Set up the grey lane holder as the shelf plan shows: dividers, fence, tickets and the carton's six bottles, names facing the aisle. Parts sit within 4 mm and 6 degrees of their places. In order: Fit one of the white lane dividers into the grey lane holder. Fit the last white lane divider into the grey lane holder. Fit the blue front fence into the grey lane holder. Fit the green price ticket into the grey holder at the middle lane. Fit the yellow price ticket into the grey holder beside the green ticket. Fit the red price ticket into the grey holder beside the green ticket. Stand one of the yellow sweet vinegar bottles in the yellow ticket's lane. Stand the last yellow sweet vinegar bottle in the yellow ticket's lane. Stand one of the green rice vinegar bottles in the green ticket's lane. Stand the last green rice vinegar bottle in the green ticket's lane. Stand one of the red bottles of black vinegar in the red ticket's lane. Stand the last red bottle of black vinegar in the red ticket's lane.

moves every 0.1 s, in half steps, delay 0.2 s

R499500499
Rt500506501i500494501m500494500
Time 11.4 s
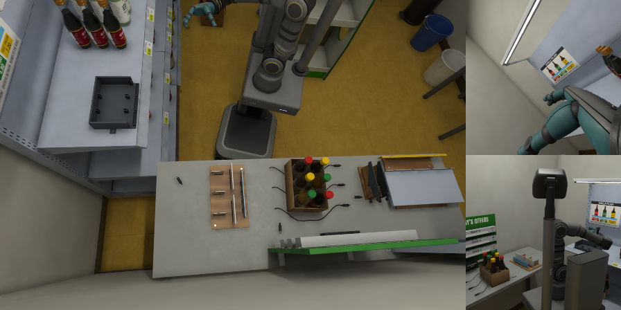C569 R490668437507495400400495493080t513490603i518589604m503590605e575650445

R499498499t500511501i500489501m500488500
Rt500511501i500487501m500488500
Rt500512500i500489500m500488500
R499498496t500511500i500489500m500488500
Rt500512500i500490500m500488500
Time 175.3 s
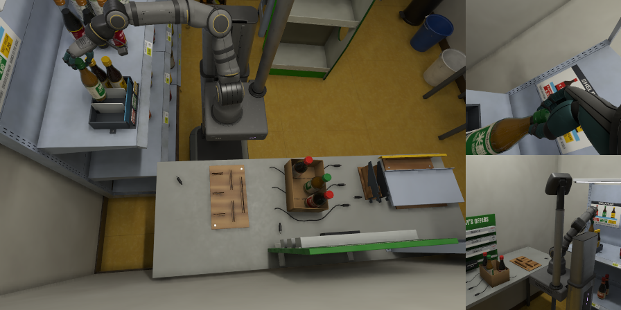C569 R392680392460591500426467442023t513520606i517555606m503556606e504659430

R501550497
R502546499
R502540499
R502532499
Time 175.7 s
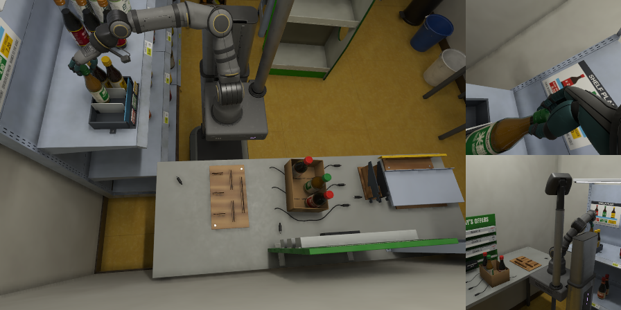C569 R392689393460592501425468442023t513520606i517555606m503556606e505660430

R501522497
R500514496502500499500
R501508497
hold
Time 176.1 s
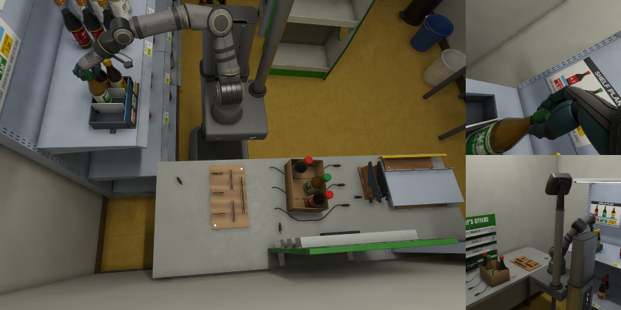C569 R392694393460592501425468442023t513520606i517555606m503556606e505660431

hold
R501498497
hold
R503498496
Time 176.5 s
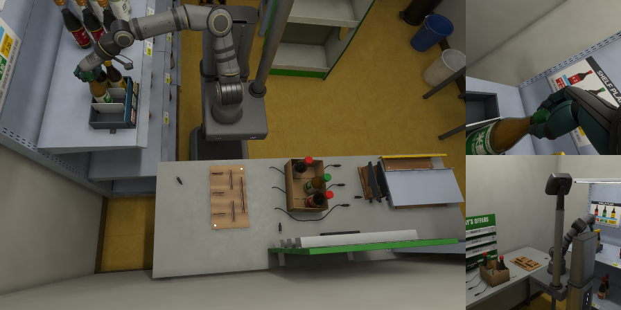C569 R392695393460592501425468442023t513520606i517555606m503556606e505660431

R503498496
hold
R501500497
hold
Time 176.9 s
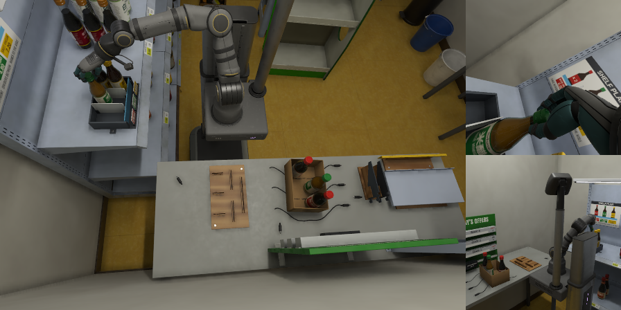C569 R393695393460592501425468442023t513520606i517555606m503556606e505660431

hold
Rt500492500i500507500m500507500
Rt500480498i499511500m500511500
Rt502479498i499511500m500511500
R501502497t500486498i499512499m500511499
Rt499499499i501507499m500504499
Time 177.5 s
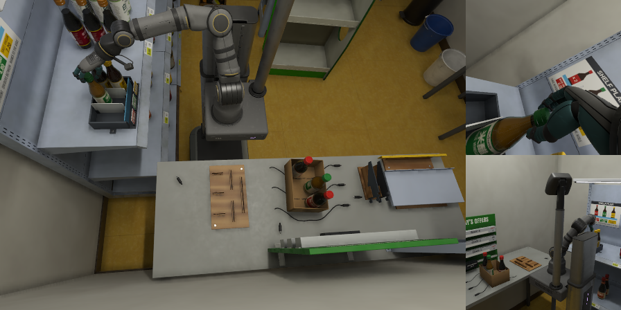C569 R393695393460592501425468442047t513505605i517565606m503566607e505660431

Rt499506500i501502500m500501499
Rt500507501
Rt500506501i501498501m501499500
hold
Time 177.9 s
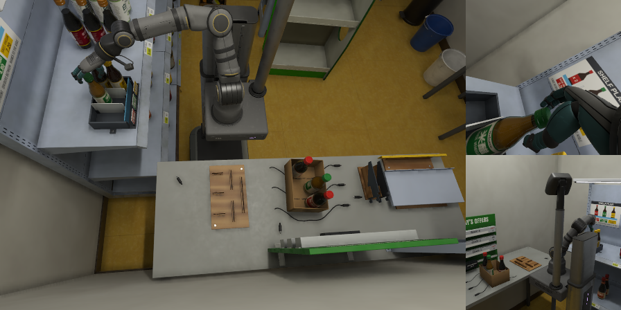C569 R393695393460592501425468442050t513507604i517570605m503570605e505660431

R499498498t500502500i500499500
hold
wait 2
R501470497
R504444494
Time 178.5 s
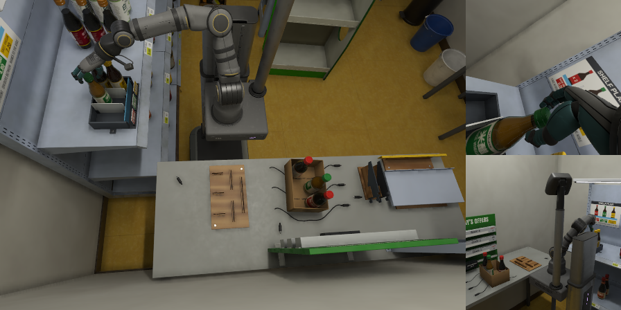C569 R393695393460592501425468442046t513510605i518569606m504569606e505660431

R515424475500494500500
R529428450500486500500
R548452421500476500500
R564482399498468501500
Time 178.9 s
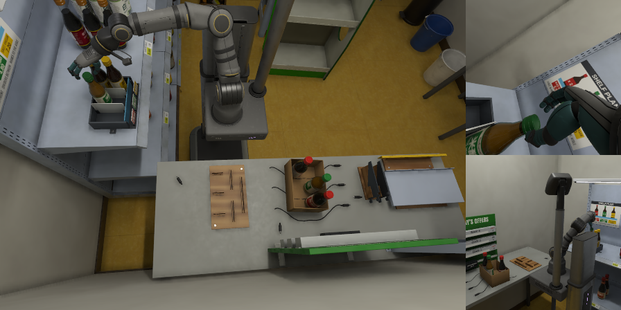C569 R394685390460592500426468440046t513510605i518569605m504569606e505659430

R576504387498464501500e523496502
R582512386498464501500e523496502
R589516385500464500500e525494497
R593518390500464500500e522496500
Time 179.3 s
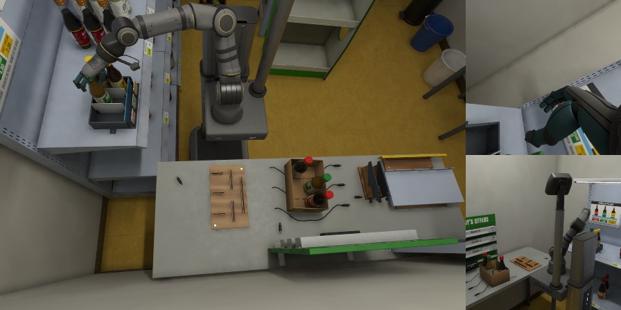C569 R408684370461591491441467426046t513510605i518569605m504569606e509658430

R595518393499464498500e521496498
R599518398499466498500e520496499
R603516401499466498500e517500503
R606516403499466498500e516498501
